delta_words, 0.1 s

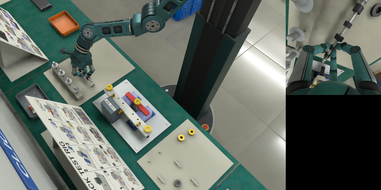R -243 1001 702, 0 100 0, 76 0 65, 11, tips 0 -18 152, 12 7 151, -8 5 153. Base. Camera 1051, 3 86 50, 100 -3 0

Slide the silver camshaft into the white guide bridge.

R up 15 close 11t500519490i480487487m523485482 B500500500
